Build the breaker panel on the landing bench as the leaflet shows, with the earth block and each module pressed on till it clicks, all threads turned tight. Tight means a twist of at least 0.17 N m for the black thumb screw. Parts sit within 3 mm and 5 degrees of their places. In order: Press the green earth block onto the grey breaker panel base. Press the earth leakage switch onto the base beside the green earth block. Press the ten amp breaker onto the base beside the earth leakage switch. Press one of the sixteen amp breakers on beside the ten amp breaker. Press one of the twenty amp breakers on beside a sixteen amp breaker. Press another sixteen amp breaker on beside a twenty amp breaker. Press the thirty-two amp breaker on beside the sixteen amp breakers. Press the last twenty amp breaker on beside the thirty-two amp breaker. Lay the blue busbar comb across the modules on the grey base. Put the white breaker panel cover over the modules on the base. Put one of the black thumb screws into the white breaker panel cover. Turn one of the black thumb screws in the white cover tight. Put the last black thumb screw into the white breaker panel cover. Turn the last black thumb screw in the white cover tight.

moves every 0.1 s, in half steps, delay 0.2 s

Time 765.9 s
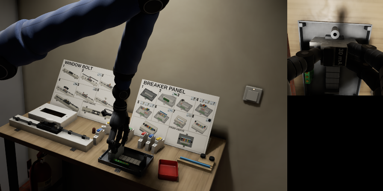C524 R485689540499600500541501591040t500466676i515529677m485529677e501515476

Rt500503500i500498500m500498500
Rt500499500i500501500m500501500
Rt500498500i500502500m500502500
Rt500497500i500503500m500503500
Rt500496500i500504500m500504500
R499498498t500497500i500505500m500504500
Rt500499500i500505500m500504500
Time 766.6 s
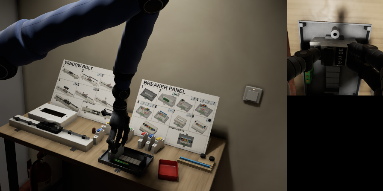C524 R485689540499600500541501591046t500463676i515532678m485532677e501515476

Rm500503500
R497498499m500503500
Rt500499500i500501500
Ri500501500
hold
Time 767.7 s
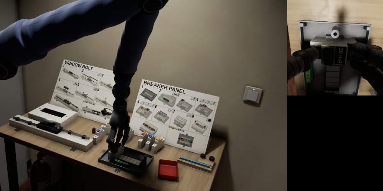C524 R485687540499600500540501591055t500460676i515538678m485538678e500512475

R543462546497490499500
R563474568498486501500
R574488580500484500500
R568500575502484499500
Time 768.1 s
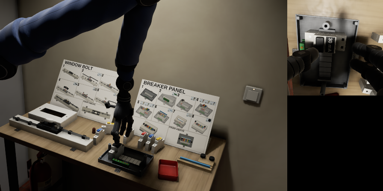C524 R490679545500600500536500593055t500460676i515538678m485538678e498510475

R557504563501488497500
R538504542501492497500
R523502523
R507500507503498498500
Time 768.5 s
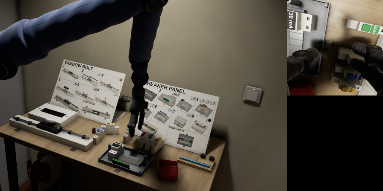C524 R505679561499600499526501597055t500460676i515538678m485538678e502515483

hold
hold
hold
hold
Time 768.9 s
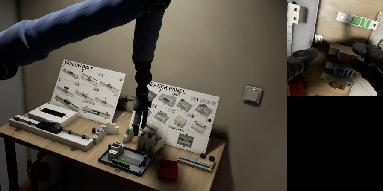C524 R508680564500600500524500597055t500460676i515538678m485538678e503516485

hold
R499496498
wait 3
R501496502500498500500
R506496508500496500500
R512502518500494500500
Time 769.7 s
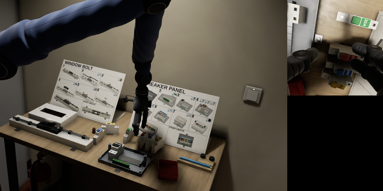C524 R508680564500600500524499597055t500460676i515538678m485538678e503516485

R517510525500492500500
R520526525500492500500
R518540519498494501500
R512538511500496500500
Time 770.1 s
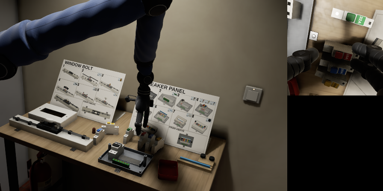C524 R511681568500600500520500598055t500460676i515538678m485538678e504519488

R503530505
R499516498
R498506497
hold
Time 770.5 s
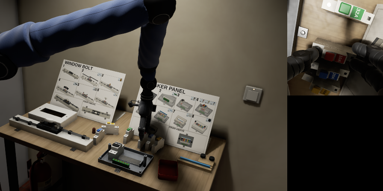C524 R514689571499600500516500599055t500460676i515538678m485538678e508525493

hold
Rt500508500i500492500m500492500
Rt500511500i500488500m500489500
Rt500511500i500488500m500489500
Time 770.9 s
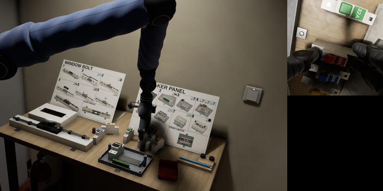C524 R514690571500600500516500599055t500461676i515538678m485538678e508526493

Rt500501500i500499500m500500501
Rt500504499i500499499m500497499
Rt500509497i500496498m500493498
Rt500512496i500493497m500490497
Ri500494498
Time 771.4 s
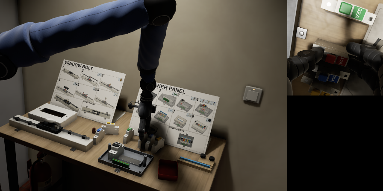C524 R514690571500600500516500599039t500468677i515528678m485531678e508526493

Rt500512497i500494499m500487497
hold
hold
Rt500511497i500498500m500485496
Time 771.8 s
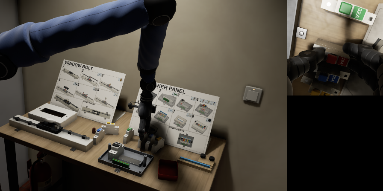C524 R514690571500600500516500599033t500471675i515521675m485532678e508526493

Rm500484496
R496496498
R496494498
R498488497
R498480497
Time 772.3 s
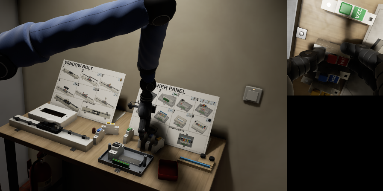C524 R514690571500600500516500599030t500472676i515517675m485532678e508526493

R494472492
R488466482500498500500
R483460471
R476454458500498500500
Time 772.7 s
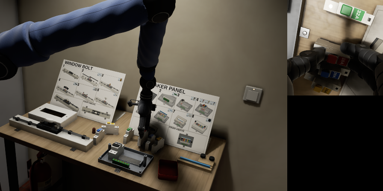C524 R514686570500600500516500599030t500472676i515517675m485532678e507523491

R471454435499496498500
R470458409499496498500
R474468390499498498500
R481480383499500496500
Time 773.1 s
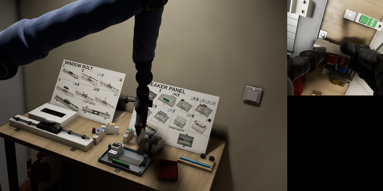C524 R509678559501600500514500599030t500472676i515517675m485532678e502514484

R464492404
R429502442499502503500
R420514472502500506500
R440524490501500504500
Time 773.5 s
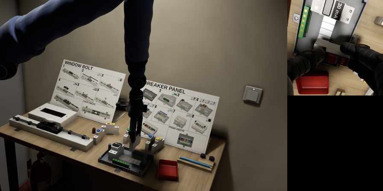C524 R499675537503600500514500599030t500472676i515517675m485532678e492502469

R467528498499500503500
R486524500
R494518499
R497510499
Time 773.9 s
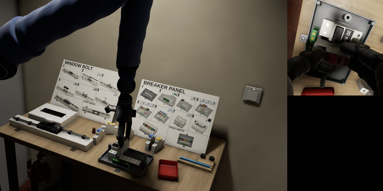C524 R491680535501600501514499599030t500472676i515517675m485532678e494505469

R497504499
hold
hold
hold
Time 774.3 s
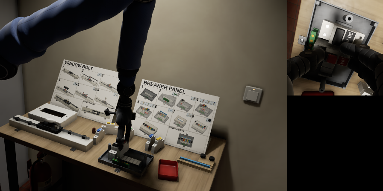C524 R490683535500600500514500599030t500472676i515517675m485532678e495507471

hold
hold
R498496501
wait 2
R497498499
hold
Rt500500501i500510503m500493500
Rt500501502
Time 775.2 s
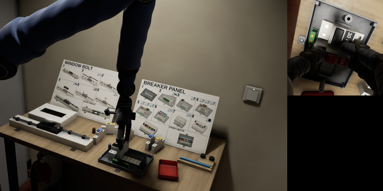C524 R490683536500600500514499599030t500472676i515517675m485532678e496507471

Rt500502502i500510502
Rt500505501i500508501m500491499
Rt500508499i500508501m500490498
Rt500510496i500508500
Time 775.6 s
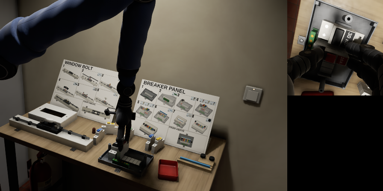C524 R490683536500600500514500599038t500469679i515527678m485531679e496507471

Rt500508496i500507500
hold
hold
hold
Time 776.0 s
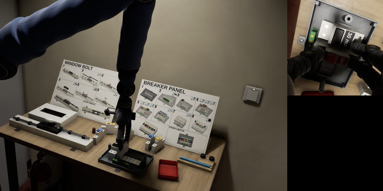C524 R490683536500600500514500599041t500471677i515537678m485532680e496507471

hold
R497498499
R496502501
R496504501502502499500
R496506501
R496506501503500501500
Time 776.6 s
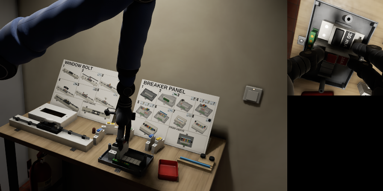C524 R490683536500600500514499599041t500471677i515538678m485532680e496507471

R496504501
R496504501
R496506501502502499500
R496506501
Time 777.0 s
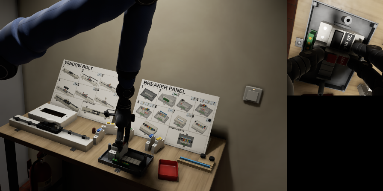C524 R490685536500600502514498599041t500471677i515538678m485532680e497509471

R496504498
R497504499t500502500i500508500m500494498
R497506499t500503499i500508500m500492498
R497494499t500504499i500509500m500490498
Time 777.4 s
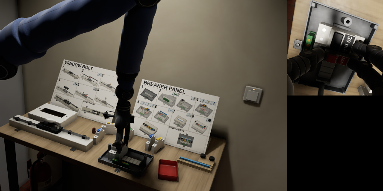C524 R489686536501600503515497599042t500471677i515538678m485532680e498510471

Rt500507498m500490498
Rt500509497i500502500
Rt500511496i500499500m500490498
hold
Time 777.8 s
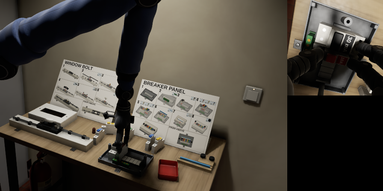C524 R489686536501600503515497599047t500470677i515548678m485531680e497510471

hold
R500496500
R498492501499500503500
R498492501499500506500
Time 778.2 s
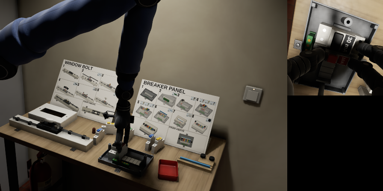C524 R489686536501600503515497599046t500472676i515547678m485532680e497510471

R498498501
R500502500
R499504498
R497506499
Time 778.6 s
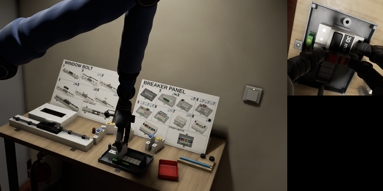C524 R489686536498600502515498599045t500472676i515547678m485532680e497510471

R497506499
R497504499
R497504499
R497504499
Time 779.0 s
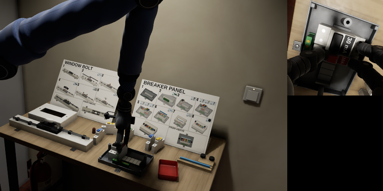C524 R489688536498600502515498599045t500472676i515547678m485532680e498511472

R497496499t500500501m500493498
Rt500500502m500491498
Rm500490498
Rt500504501m500490498
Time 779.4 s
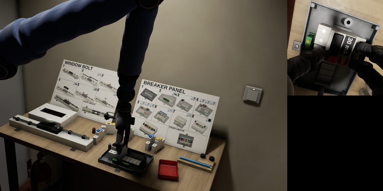C524 R489688536498600502515498599047t500470677i515547678m485532680e498511472

Rt500508499m500490498
Rt500511496m500490497
R500502500
R500506500
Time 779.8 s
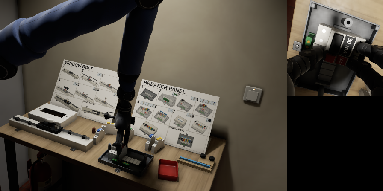C524 R489688536498600502515498599047t500469679i515547678m485530680e498511472

R498510501t500502498m500493498
R498514501t500504498m500491498
R498516501m500490498
R497516499m500490498
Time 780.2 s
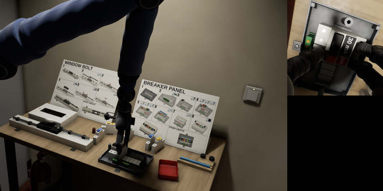C524 R490689536498600502515498599047t500469676i515547678m485530679e499512473

R497518499
Rt500504500m500490498
R497514499
R497506499
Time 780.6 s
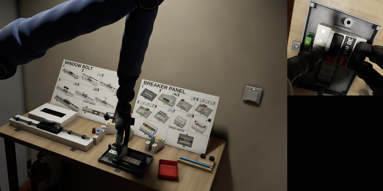C524 R489689536499600502515498599047t500469676i515547678m485530678e499512474

R497498499
R497494499
R497492499
Rm500491498
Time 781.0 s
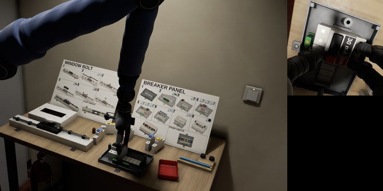C524 R490689536498600502515499599047t500469676i515547678m485530678e499512473

hold
hold
Rt500491500m500507500
hold
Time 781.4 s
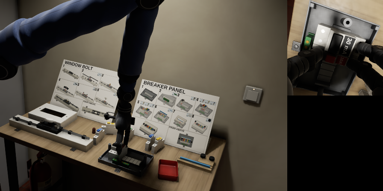C524 R489688537498600502515498599048t500468677i515547678m485530679e499512473

Rt500491500
Rt500494500m500506500
Rt500498500m500503500
Rt500501500
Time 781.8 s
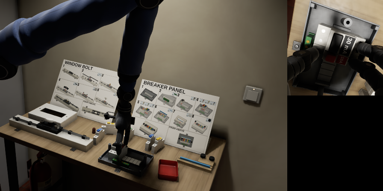C524 R489688536498600502515498599060t500459677i515547678m485536679e499511473

hold
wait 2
R499492498t500501500i500496500m500500499
R499486498i500495500
R500474500i500495500
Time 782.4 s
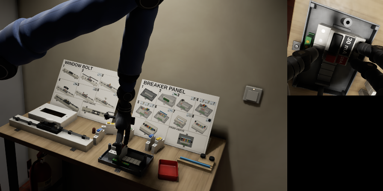C524 R489688536498600502515498599061t500459677i515547678m485539679e499511473

R507466503500504500500i500495500
R529460511500514500500t500501500i500499500m500499500
R556460522499524498500t500505499i500498499m500497500
R582470536499534498500t500501500i500497500m500500501
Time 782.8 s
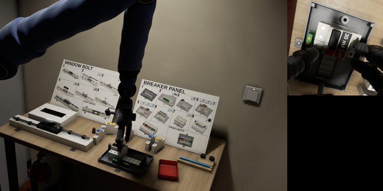C524 R492681538498600502520498598057t500460677i515541678m485538678e495507470

R597484548500542500500t500499500m500501500
R601494552500544500500i500498500m500501500
R598498552499544498500
R584502545499538498500
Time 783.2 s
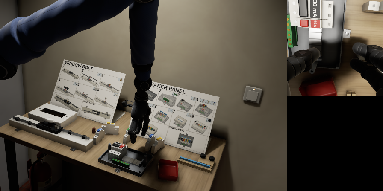C524 R510677545499600502543499590054t500461677i515539678m485538678e496507471

R564502534499530498500
R543502521499522498500
R525502512501514497500
R509502503
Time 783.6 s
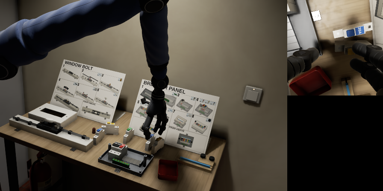C524 R527678554499600501565500576055t500461677i515538678m485538678e501514477

hold
hold
hold
hold
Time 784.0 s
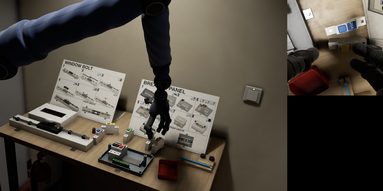C524 R529679555500600501568499573055t500461677i515538678m485538678e502516478

R504496502500502500500
R511498505500504500500
R518504509500508500500
R523512513498510501500
R523528516498510501500
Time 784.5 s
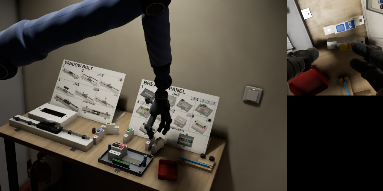C524 R530679556500600501569499572055t500461677i515538678m485538678e502517479

R518542517497510499500
R511540512499506498500
R503528505
R497514499502502499500
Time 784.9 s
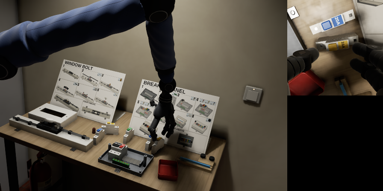C524 R536685559500600499575501567055t500461677i515538678m485538678e506523484

R496504498
R499500498
hold
hold
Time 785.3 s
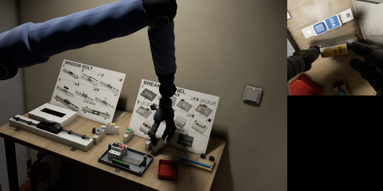C524 R536690560500600500576500565055t500461677i515538678m485538678e508526485

hold
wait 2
R496496498
R498496497
R498496497
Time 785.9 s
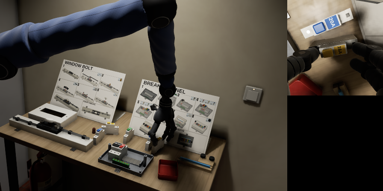C524 R536690560500600500576500565055t500461677i515538678m485538678e508526485

hold
hold
Rt500504500i500496500m500496500
Rt500512500i500488500m500488500
Rt500512500i500488500m500488500
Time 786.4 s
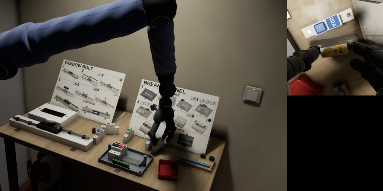C524 R536690560500600500576500565055t500461677i515538678m485538678e508526485

Rt500504500i500498500m500498500
Rt500503499i500498499m500499499
Rt500508497i500493498m500497498
Rt500513496i500489497m500492498
Ri500489497m500493498
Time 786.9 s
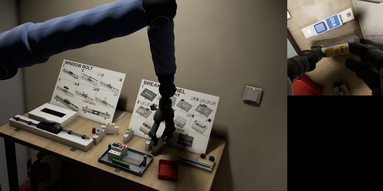C524 R536690560500600500576500565039t500469677i515532678m485529678e508526485

Rt500512497i500486497m500493499
Rt500512496i500485496
Ri500484496
Rm500498499
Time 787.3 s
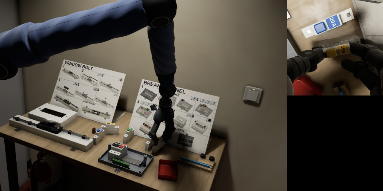C524 R536690560500600500576500565033t500472676i515532678m485521676e508526485

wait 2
R499492498
R499488498
R498478497
R497470492
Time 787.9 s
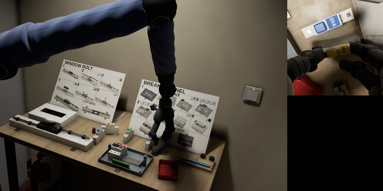C524 R536690560500600500576500565030t500472676i515532678m485518675e508526485

R494460480499498498500
R489452466499496498500
R477446445501496497500
R460446430501494497500
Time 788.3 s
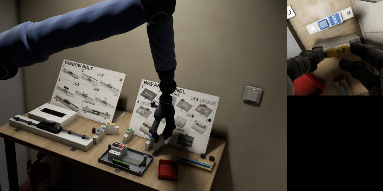C524 R536683557501600499575500566030t500472676i515532678m485518675e504519480

R438458426501492497500
R420476428502490499500
R416494444501488502500
R418506461499490503500
